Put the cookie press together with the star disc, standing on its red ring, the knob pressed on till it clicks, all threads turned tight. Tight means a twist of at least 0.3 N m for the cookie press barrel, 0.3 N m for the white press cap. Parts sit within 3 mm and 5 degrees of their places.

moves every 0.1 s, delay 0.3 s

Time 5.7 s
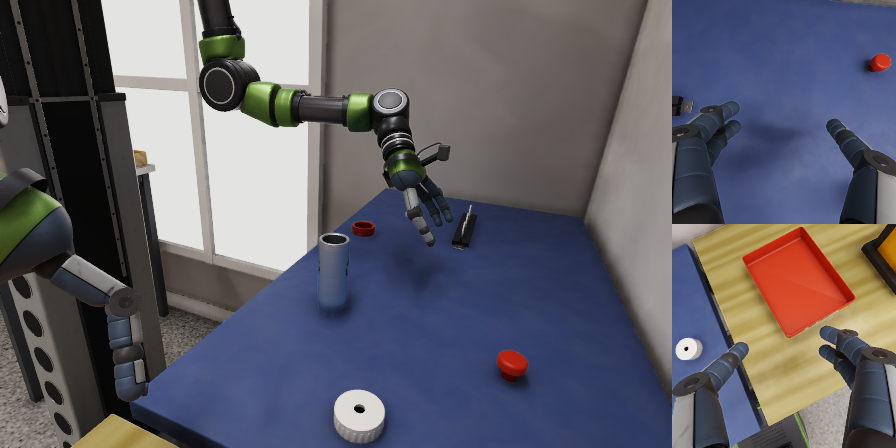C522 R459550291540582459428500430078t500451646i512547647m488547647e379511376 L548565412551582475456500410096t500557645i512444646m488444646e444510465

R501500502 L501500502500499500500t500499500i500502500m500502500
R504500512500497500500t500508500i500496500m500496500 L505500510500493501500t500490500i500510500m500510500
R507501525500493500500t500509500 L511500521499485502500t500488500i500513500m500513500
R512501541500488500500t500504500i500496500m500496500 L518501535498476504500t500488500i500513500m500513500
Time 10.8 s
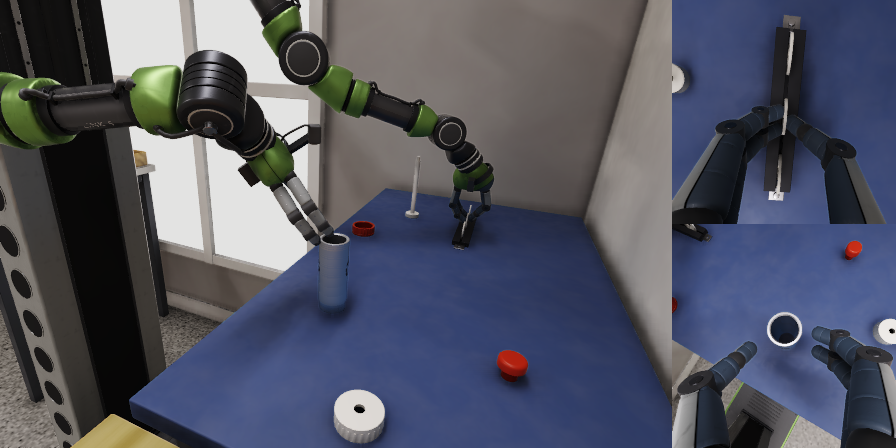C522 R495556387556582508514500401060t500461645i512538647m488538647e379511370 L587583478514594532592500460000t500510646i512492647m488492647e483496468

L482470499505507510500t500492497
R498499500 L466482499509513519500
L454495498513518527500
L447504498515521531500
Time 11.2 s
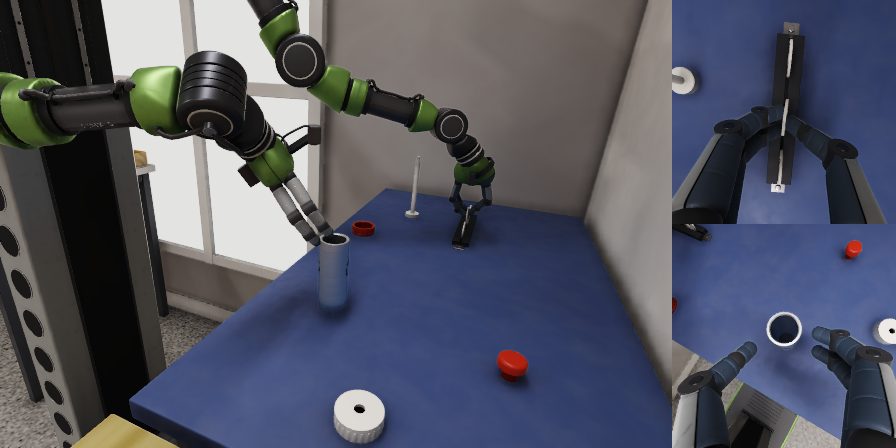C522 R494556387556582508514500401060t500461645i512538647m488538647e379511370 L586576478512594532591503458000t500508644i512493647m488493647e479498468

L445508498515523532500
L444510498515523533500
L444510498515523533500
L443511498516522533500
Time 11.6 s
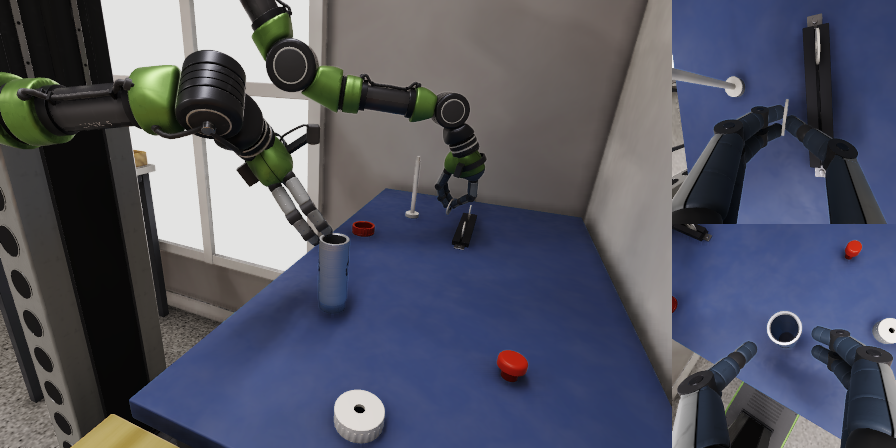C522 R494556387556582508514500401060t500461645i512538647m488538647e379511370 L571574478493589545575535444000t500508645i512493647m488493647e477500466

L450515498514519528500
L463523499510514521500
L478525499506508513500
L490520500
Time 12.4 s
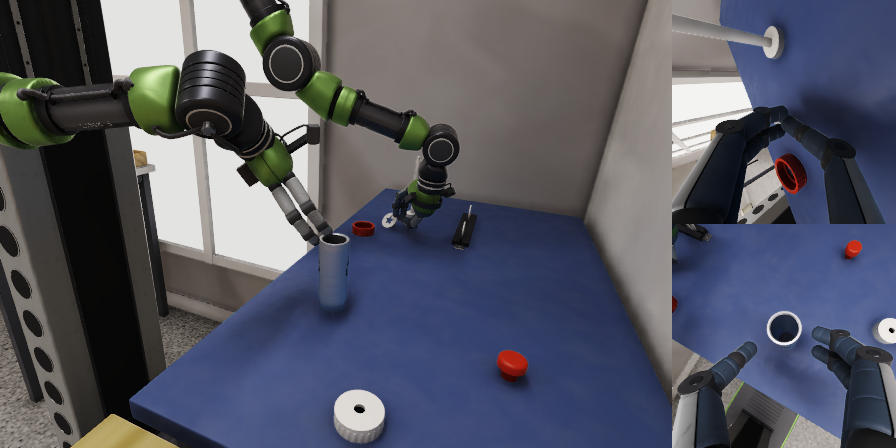C522 R494556387556582508514500401060t500461645i512538647m488538647e379511370 L544585478473564572522577440000t500505643i512496645m488496645e479498461

hold
hold
Li500498500
Lm500499500
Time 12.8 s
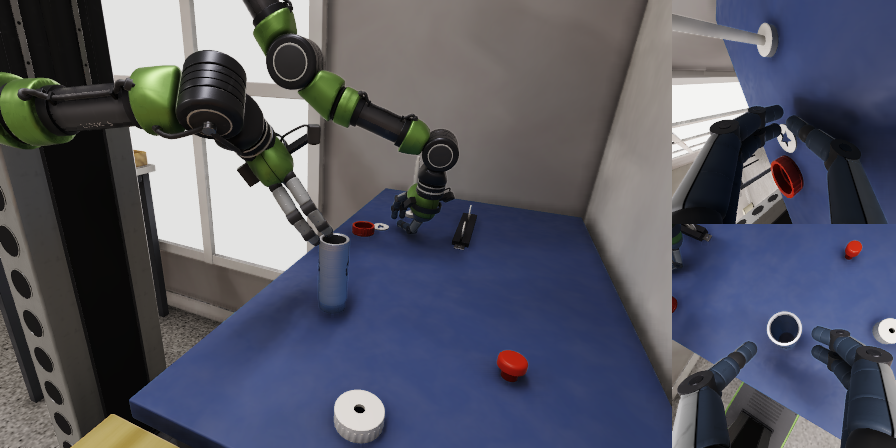C522 R494556387556582508514500401060t500461645i512538647m488538647e379511370 L544586478473564572522577440009t500514645i512488646m488488646e479498461

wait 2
L501498495
L503498490
L505498485
L504497485498501499500t500504500i500496500m500496500
L502492492491502497500t500511500i500489500m500489500
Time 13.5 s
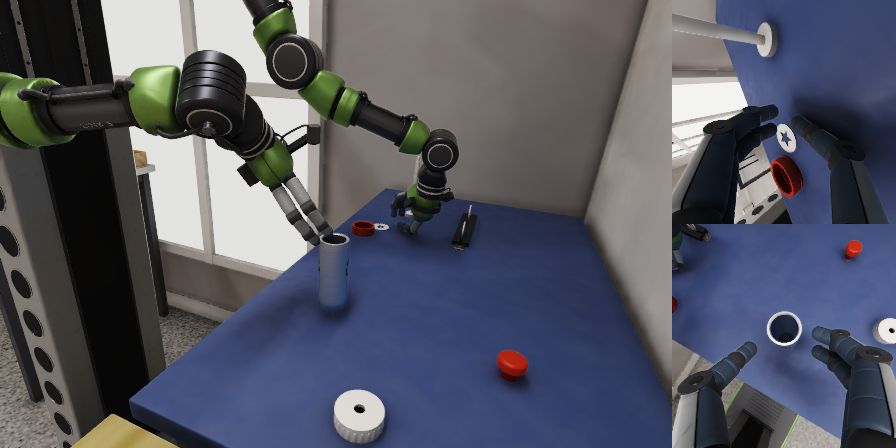C522 R494556387556582508514500401060t500461645i512538647m488538647e379511370 L545586477473564572522577440013t500516646i512485646m488485646e480497460

L498485501484503495500
L495481509477504493500
L493483513471506492500
L493489514466507490500
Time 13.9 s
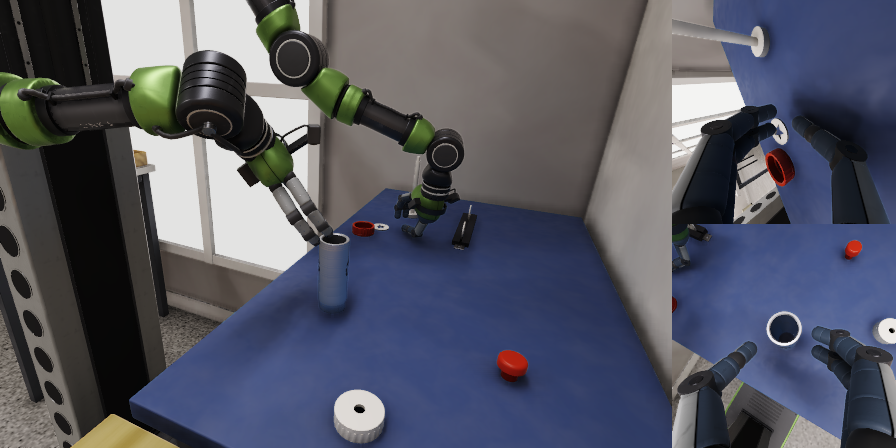C522 R495556387556582508514500401060t500461645i512538647m488538647e379511370 L547585473475568569522573436026t500522646i512479646m488480646e477499461

L494496515464507490500
L494501514463507489500
L495503514465507490500
L495504512469506491500
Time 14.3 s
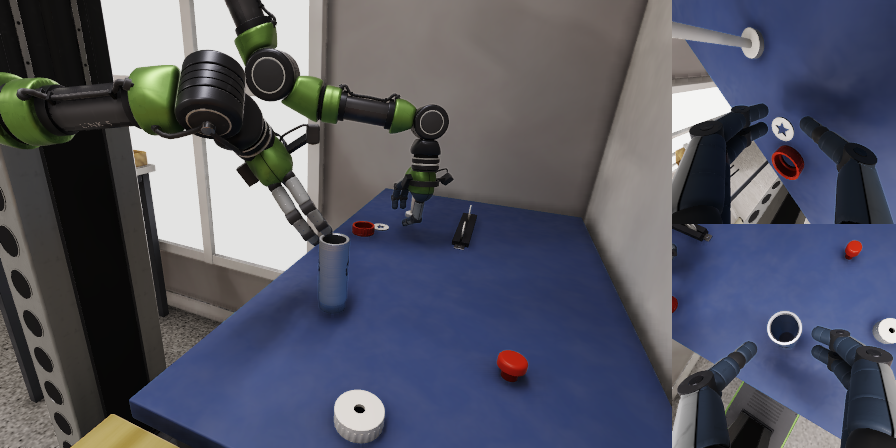C522 R494555387557582508514500401060t500461645i512538647m488538647e379511370 L545581476486589542523545413035t500527646i512474646m488475647e463506469

L497502508480504494500
L497500504490502497500
hold
hold
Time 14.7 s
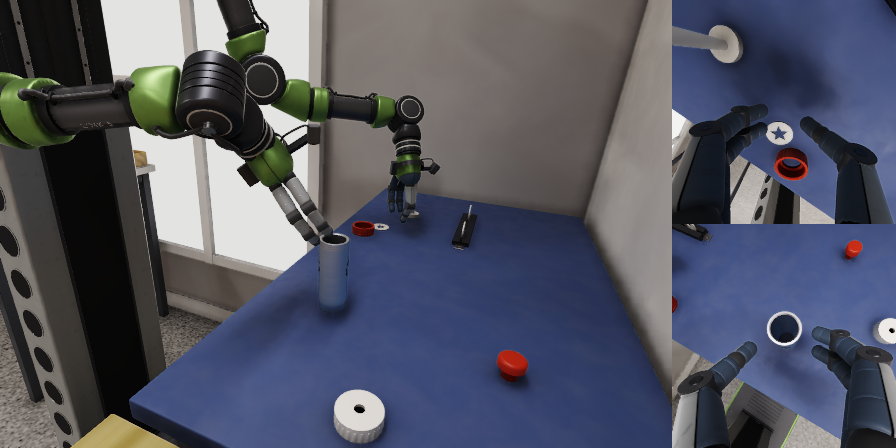C522 R494556387556582508514500401060t500461645i512538647m488538647e379511370 L544583480498600505518505402035t500527646i512474646m488475647e459507476

L499499499
hold
L494500499
L486500499
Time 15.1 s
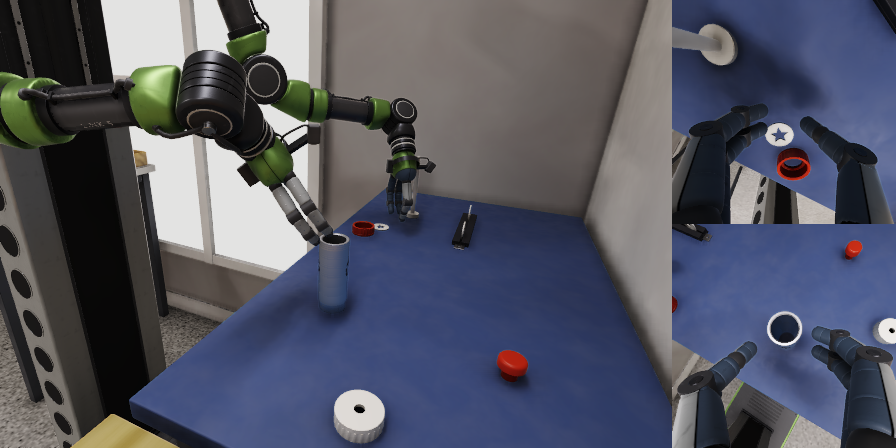C522 R494556387556582508514500401060t500461645i512538647m488538647e379511370 L544583480500600500517500402035t500527646i512474646m488475647e459507476

L475502498
L467504497
L470509497
L480514497
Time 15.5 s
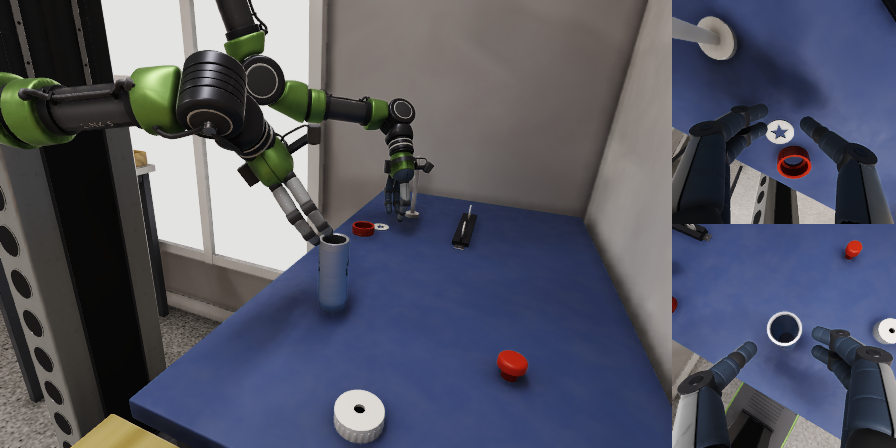C522 R494556387556582508514500401060t500461645i512538647m488538647e379511370 L540583480500600500517500402035t500527646i512474646m488475647e456508475

L491515498
L497514499
L499509500
hold
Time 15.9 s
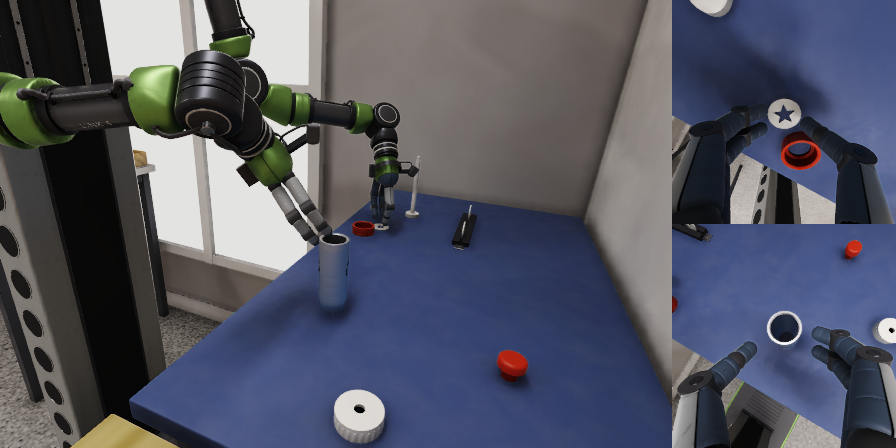C522 R494556387557582508514500401060t500461645i512538647m488538647e379511370 L533587479500600500517500402035t500527646i512474646m488475647e449509474

hold
Lt500498500i500501500m500501500
Lt500490500i500510500m500510500
Lt500498499i500501500m500501500
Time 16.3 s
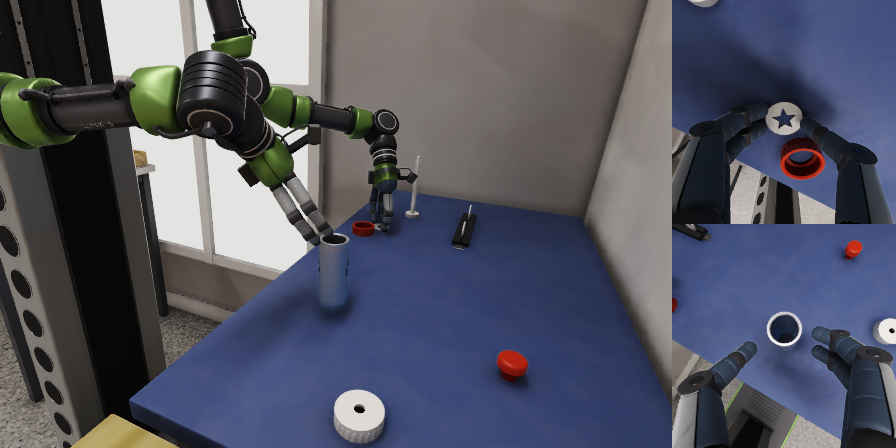C522 R494556387556582508514500401060t500461645i512538647m488538647e379511370 L533589479500600500517500402035t500527646i512474646m488475647e450509474

Lt500494498i500504499m500504499
Lt500491497i500507498m500507498
Lm500508498
hold
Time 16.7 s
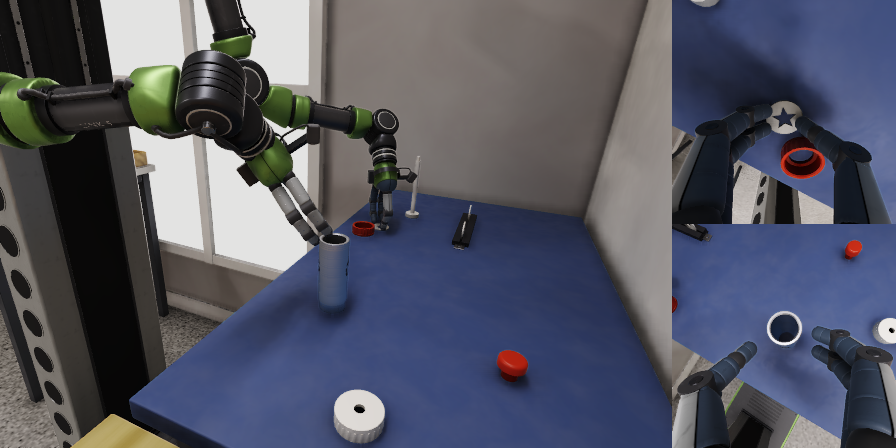C522 R494556387556582508514500401060t500461645i512538647m488538647e379511370 L532589479500600500517500402026t500521645i512478646m488478646e450509474

hold
L498495500
L498490499
L496479497
L491471493
L480472485
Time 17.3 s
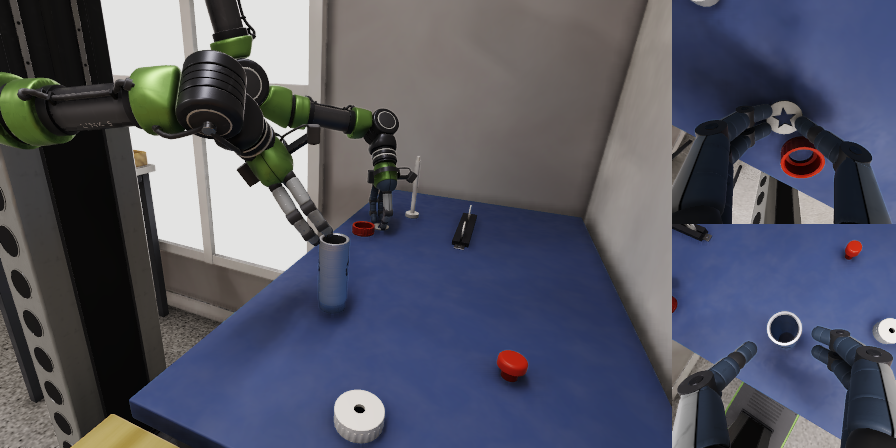C522 R494556387556582508514500401060t500461645i512538647m488538647e379511370 L532588479500600500517500402025t500521645i512479646m488479647e449509474

L470481477
L468496476
L474508480
L484511488
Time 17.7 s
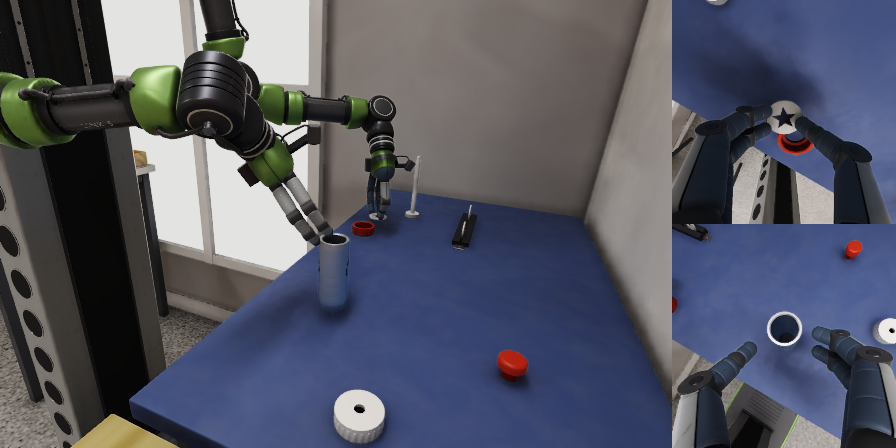C522 R494556387556582508514500401060t500461645i512538647m488538647e379511370 L527580475500600500517500402025t500521645i512479646m488479647e441510471

hold
hold
hold
hold
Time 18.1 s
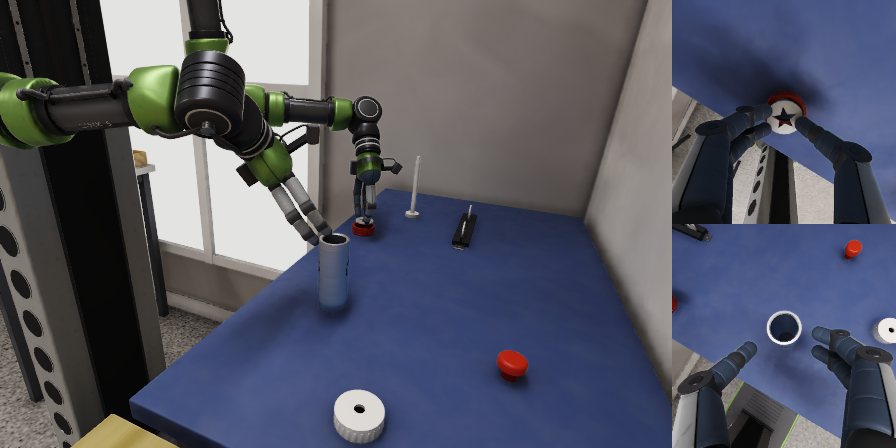C522 R494556387557582508514500401060t500461645i512538647m488538647e379511370 L521582470500600500517500402025t500521645i512479646m488479647e435511469

hold
L498500500499500499500
L499502500
L499504500
L499504500500500499500
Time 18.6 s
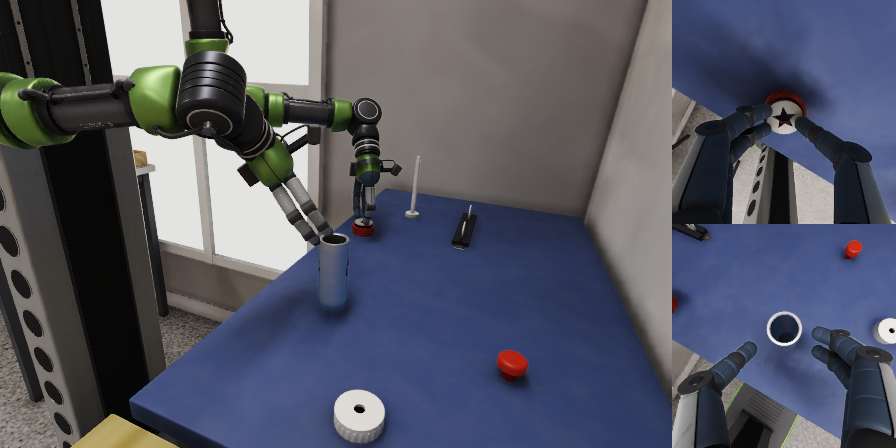C522 R494556387556582508514500401060t500461645i512538647m488538647e379511370 L521583470500600500517500402025t500521645i512479646m488479647e435511469

Lt500495499i500505499m500505499
Lt500501500i500500499m500500499
Lt500504500i500497500m500497500
Lt500505500i500496500m500496500
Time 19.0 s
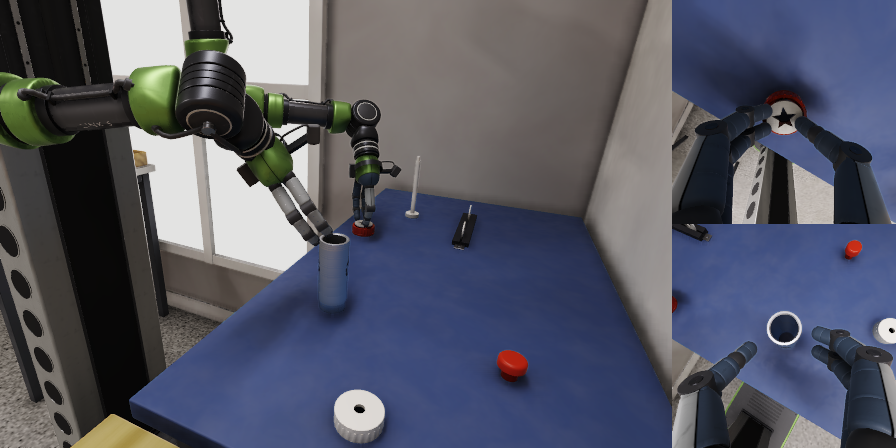C522 R494556387556582508514500401060t500461645i512538647m488538647e379511370 L521584470501600499517499402025t500521645i512479646m488479647e434511469

hold
hold
hold
hold
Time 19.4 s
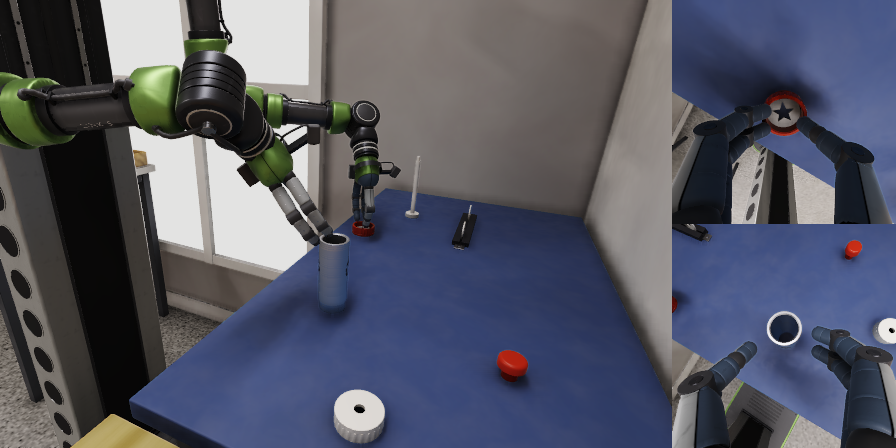C522 R494556387556582508514500401060t500461645i512538647m488538647e379511370 L521584470501600499517499402031t500525645i512477646m488477646e434511469

L501487502500499499500
L504475504501499498500
L513462512502499493500
L523457521503499487500
L531454528504499483500
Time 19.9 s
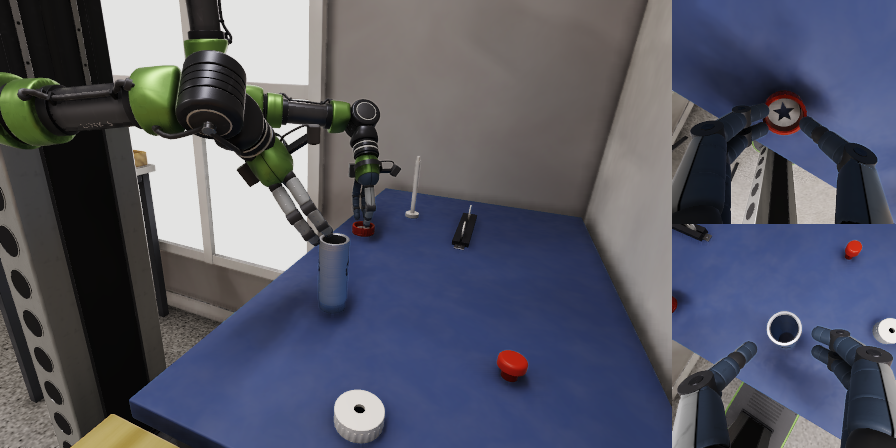C522 R494556387556582508514500401060t500461645i512538647m488538647e379511370 L521581471502600500518499402033t500526645i512476646m488476646e434511469

L535454531504498481500
L537454532504498481500
L537454532505498480500
L537454532505498480500
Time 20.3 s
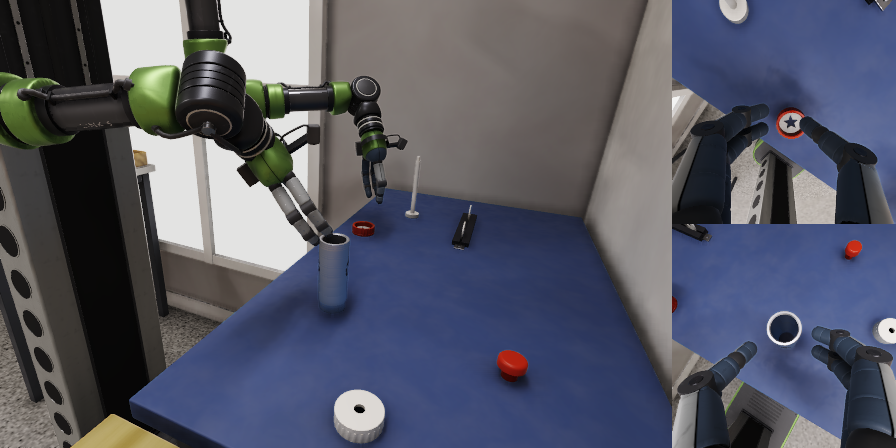C522 R494556387557582508514500401060t500461645i512538647m488538647e379511370 L531566478519598503519500402033t500526645i512476646m488476646e434511469

L536455531505498480500
L536456531505498480500
L534457530504498481500
L530463527504498484500
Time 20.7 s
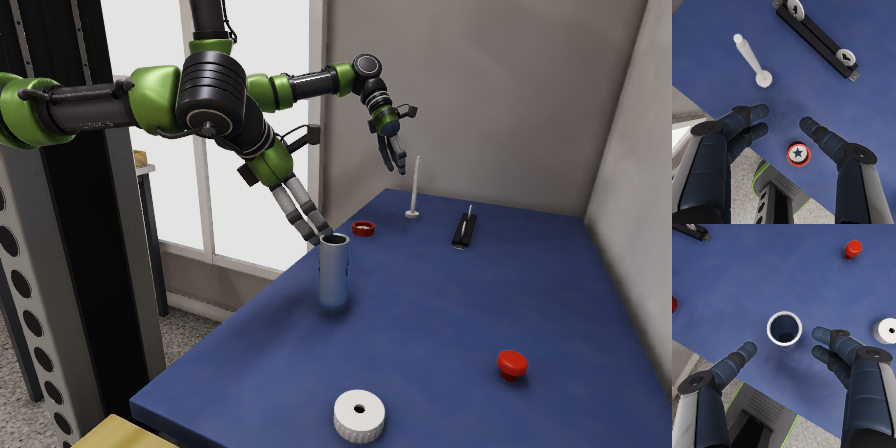C522 R494556387556582508514500401060t500461645i512538647m488538647e379511370 L544551489540591509522500402033t500526645i512476646m488476646e438511471

L524470521503499487500
L514481513
L506490506501500495500
hold
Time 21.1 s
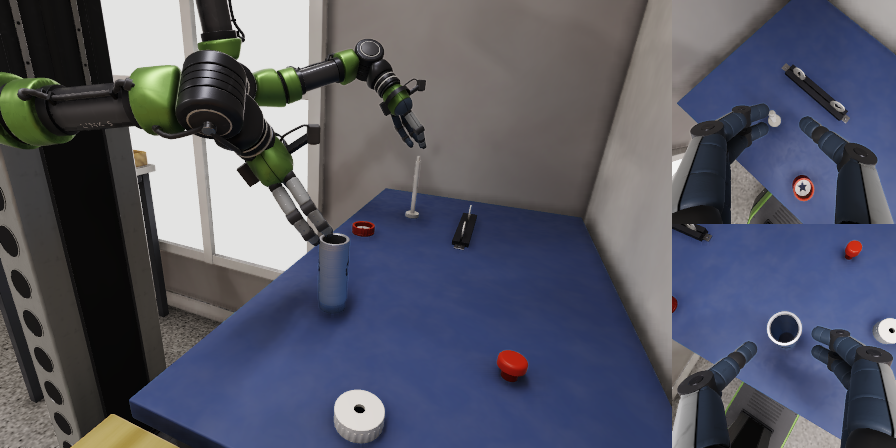C522 R494556387556582508514500401060t500461645i512538647m488538647e379511370 L556538499557581513523500403033t500526645i512476646m488476646e443510474

hold
hold
hold
R504507500500501499500
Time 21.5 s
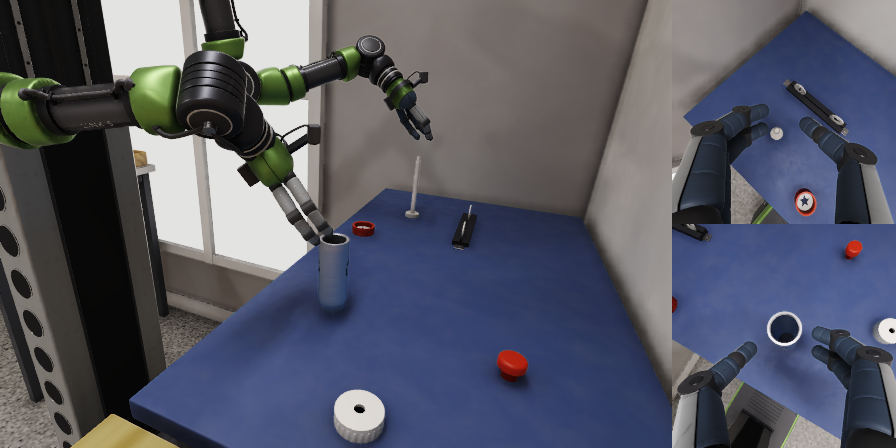C522 R494556387556582508514500401060t500461645i512538647m488538647e379511370 L558536500560579514523499403033t500526645i512476646m488476646e443510474

R509514501
R514521502
R515522503
R512520502
R509514501t500504500i500496500m500496500
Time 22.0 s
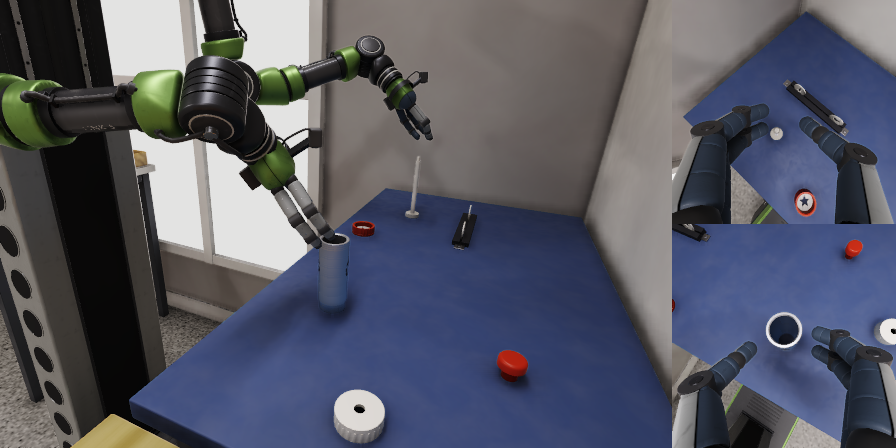C522 R496558387557582508514500401060t500461645i512538647m488538647e381511370 L558536500560579514523499403033t500526645i512476646m488476646e443510474

R505509500t500512500i500488500m500488500
R502504500t500512500i500488500m500488500
Rt500511500i500488500m500488500
R499500500t500503499i500498499m500497499
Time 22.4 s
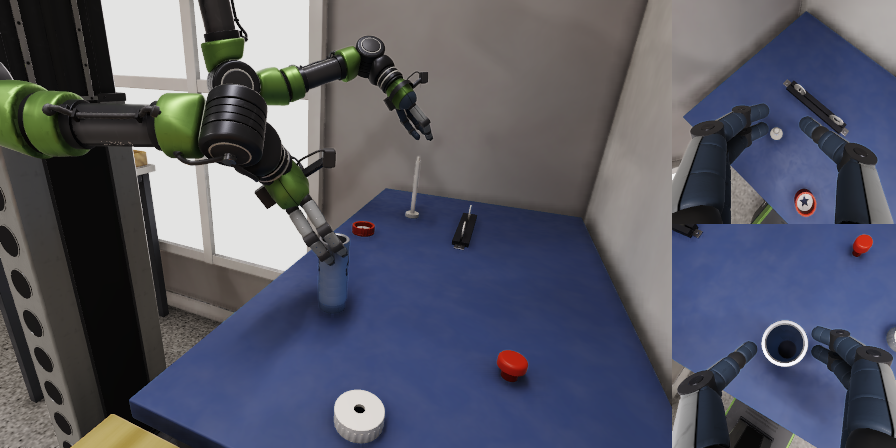C522 R501565388557582508514500401057t500463645i512537647m488537647e385511370 L558536500560579514523499403033t500526645i512476646m488476646e443510474

Rt500510497i500495498m500492498
Rt500517494i500490496m500488496
Rt500516495i500489497
Rt500517495i500487497m500484496
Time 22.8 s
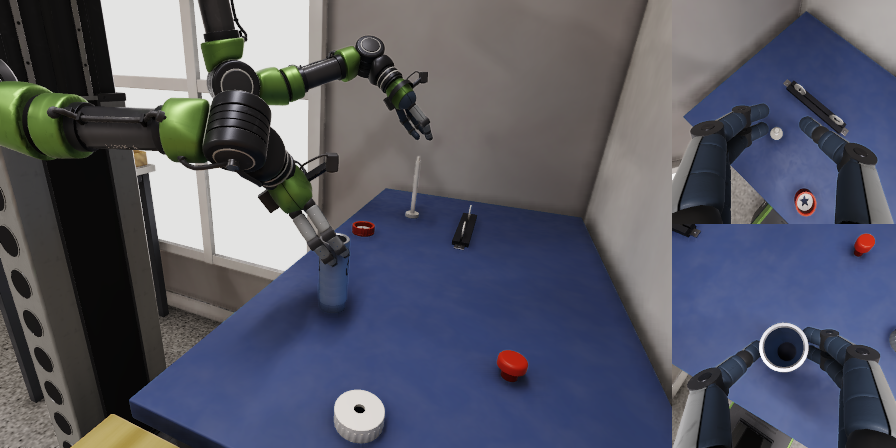C522 R501566388557582507514500401042t500470645i512528647m488530647e386511370 L558536500560579514523499403033t500526645i512476646m488476646e443510474

R499494500501499500500 L496501494500502499500t500509500i500491500m500491500
R499485500 L491506483500505497500t500517500i500483500m500483500
R505477499500493500500 L484512469500509495500t500516500i500484500m500484500
R513473499500484500500 L478517456499513493500m500489500
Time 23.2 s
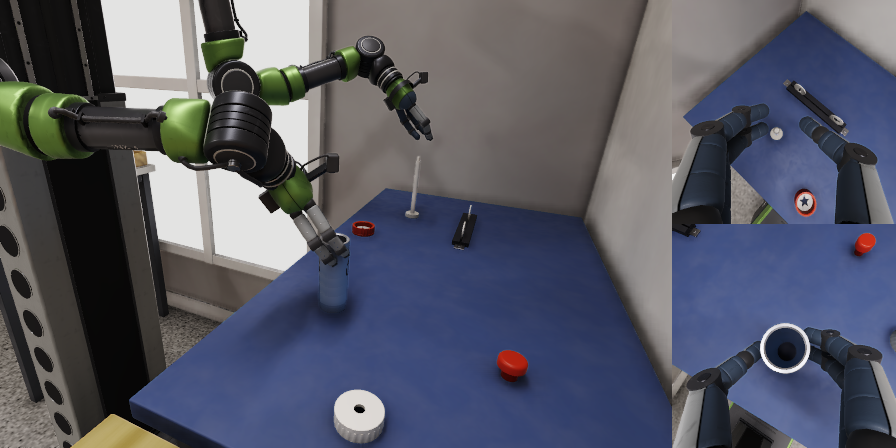C522 R501566388557582508514500401040t500472644i512528646m488530646e386511370 L558536500560578514523499403037t500528645i512474646m488474646e443510474

R522475499500475500500 L473520447499516491500i500495500
R528480500500468500500 L472522443499518490500
R531485500500465500500 L472523442499519490500
R532487501500464500500 L472524442498519490500
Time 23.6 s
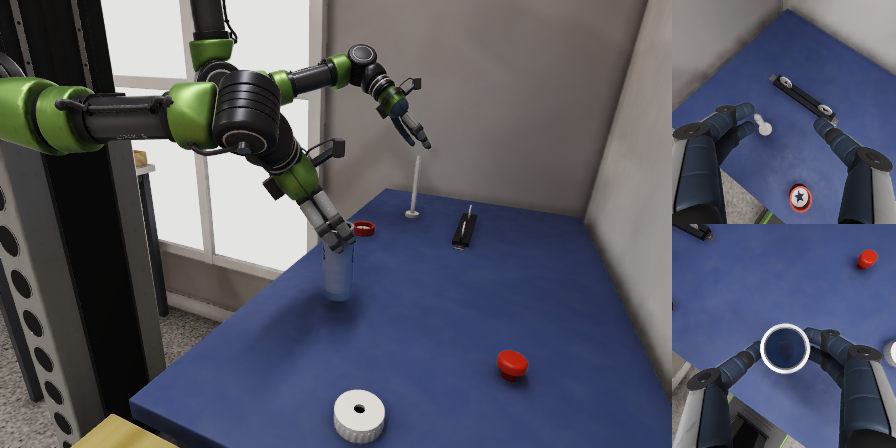C522 R505558388555582516528500404040t500472645i512528646m488530646e393510369 L552541487567574505510498401067t500543645i512459646m488459647e433511469

R531488501500466500500 L472524442498518490500
R528489501500469500500 L471523442498518490500
R521491500500476500500 L471523443499518490500
R511493500500485500500 L471523443499519490500
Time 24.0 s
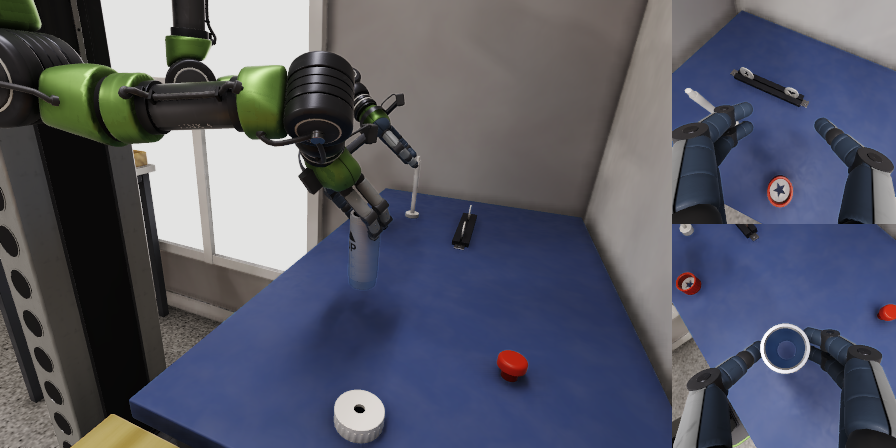C522 R516554389544582537564500423040t500472645i512528646m488530646e417505366 L543549467574566489488496401068t500543645i512458647m488458647e421510465

L471523442498519490500
R499498500 L472523442498519490500
L471523442498519490500
L472524442499519490500
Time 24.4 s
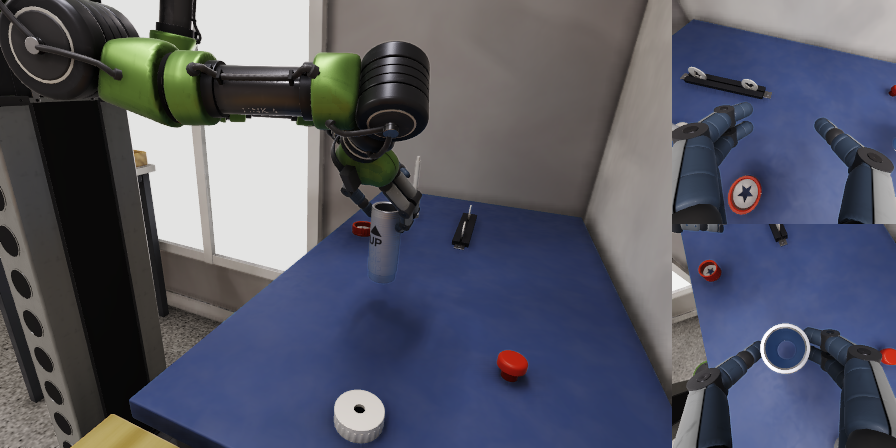C522 R521552389535582546579500439040t500472644i512528646m488530646e430498364 L534557447577557472467498406068t500543645i512458647m488458647e413509465

L473524442499519490500
L473524442498519490500
L473523443498519490500
L473523443498519491500
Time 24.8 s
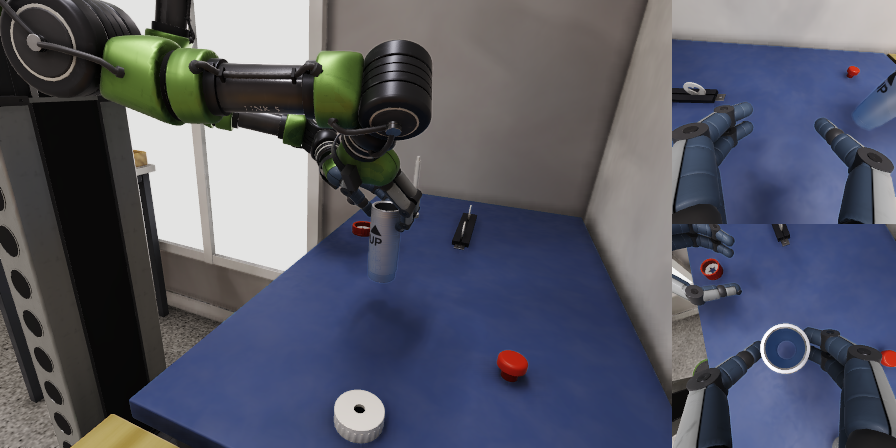C522 R521552389535582546580500439040t500472645i512528646m488530646e430498364 L524565427575547454447501415068t500543645i512458647m488458647e410508469

L476521448499517491500
L479517456499514493500
L485511469499510495500
L491506483
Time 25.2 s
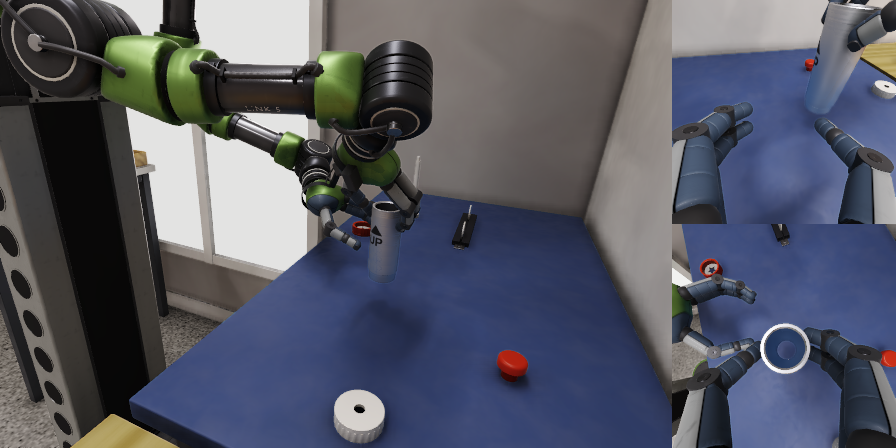C522 R521552389535582546579500439040t500472645i512528646m488530646e430498364 L516573408569538438431507428069t500543645i512458647m488458647e415509473

hold
hold
hold
hold
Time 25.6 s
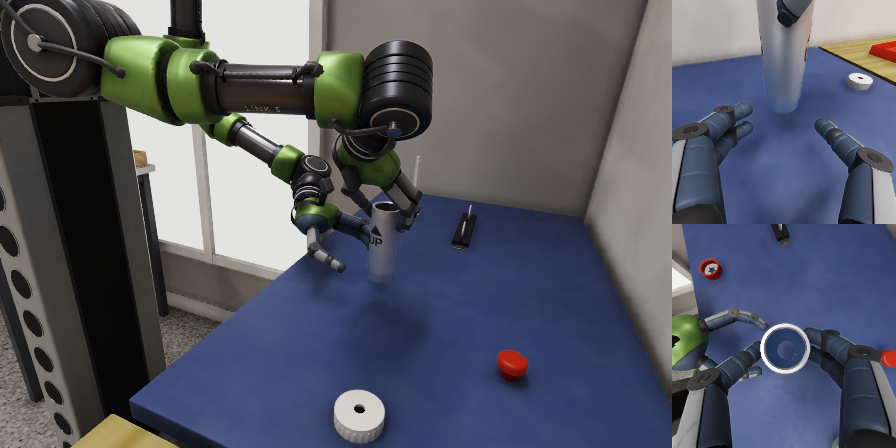C522 R521552389535582546579500439040t500472645i512528646m488530646e430498364 L512576400565534432426509434069t500543645i512458647m488458647e419510473

B500501504
B498503514
B497506529
B495509544
B493511556
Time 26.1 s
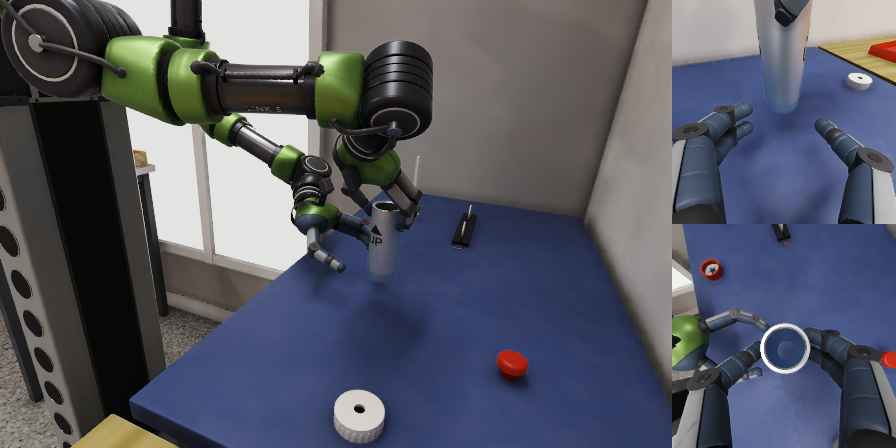C522 R522552391534582546580500441040t500472645i512528646m488530646e431498365 L512576402566535433427509433069t500543645i512458647m488458647e418510474

B492513565
B492515571
B491515574
B491514572
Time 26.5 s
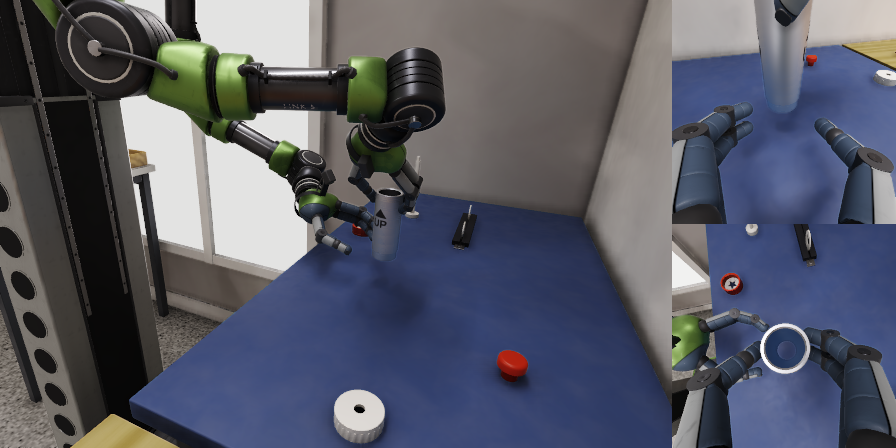C522 R526552418527582551589500454040t500472644i512528646m488530646e440498377 L514576426575535444438509422069t500543645i512458647m488458647e410510483

B492513567
B494512558
B495509546
B496506532
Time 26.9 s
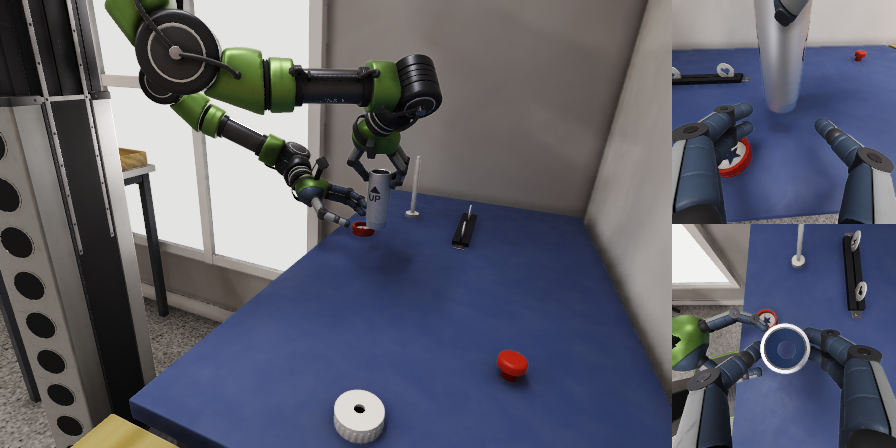C522 R524552454515582555596500473040t500472644i512528646m488530646e449498396 L511576460585534461456509411069t500543645i512458647m488458647e397510494

B498503517
hold
hold
hold
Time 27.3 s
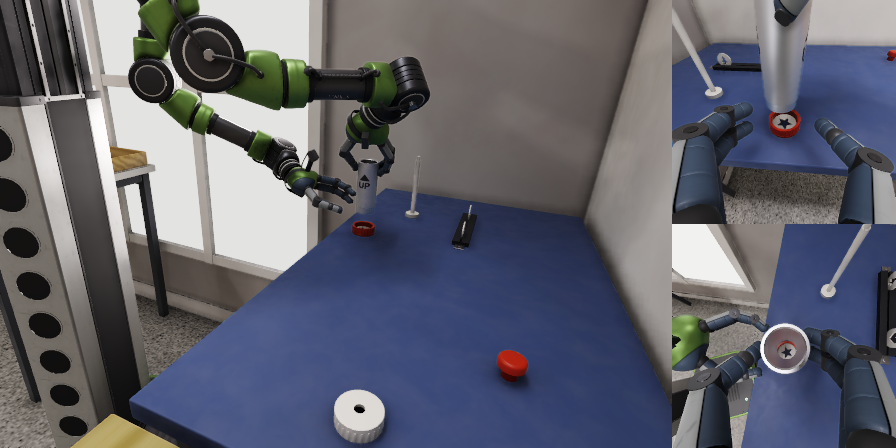C522 R520552471510582557599500483040t500472645i512528646m488530646e452498406 L507576476589534470465509407069t500543645i512458647m488458647e390510497

hold
hold
R498500500 L499500500
R498506499499500500500 L502506498
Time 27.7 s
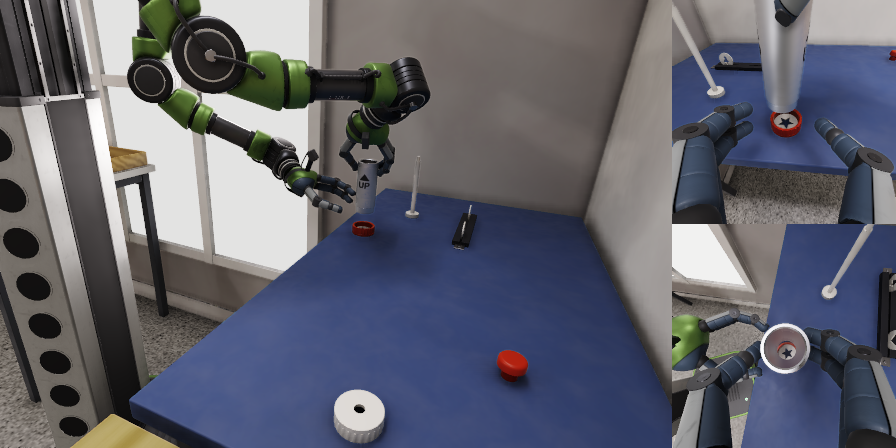C522 R521552470510582557599500483040t500472644i512528646m488530646e452498406 L507576475589535470465509407069t500543645i512458647m488458647e391510497

R498513498498500499500 L507514495
R498518497497500499500 L513523491
R498519498 L519528489
R498517498498500499500 L522526489
